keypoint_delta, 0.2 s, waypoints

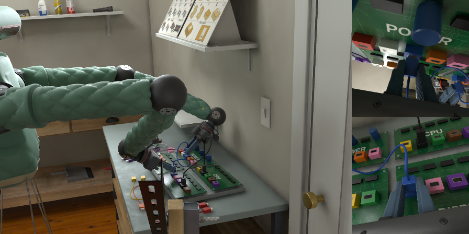R -55 675 1566, 79 56 26, 33 -2 -95, 19. L 21 674 1765, -69 69 -23, 31 0 -95, 19. Base. Camera 745, -1 28 96, 100 5 0

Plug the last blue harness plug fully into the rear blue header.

R501506500503501483491502519 L499507500494500516506500481 B500500500
